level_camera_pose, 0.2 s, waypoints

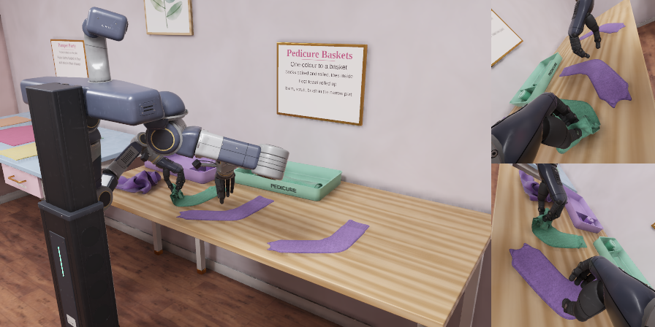R -107 664 1553, 0 100 1, -13 -1 99, 35, tips 15 22 124, 21 72 125, 4 71 125, -12 71 121, -28 74 109. L -302 683 1702, 7 100 -3, -100 7 -3, 3, tips 15 -35 125, 20 -53 126, 4 -52 126, -13 -48 122, -28 -48 109. Base. Camera 751, -1 32 95, 100 2 0
R473666638500600501487499599035t500500500i500500500m500500500r500500500l500500500 L424671676507600497400507497003t500500500i500500500m500500500r500500500l500500500 B500500500

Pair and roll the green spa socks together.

R473666638500600500487499599035i501501500m500501500 L425671675504600497400504496000t503473489i500515494m501508496r500501500l500499500
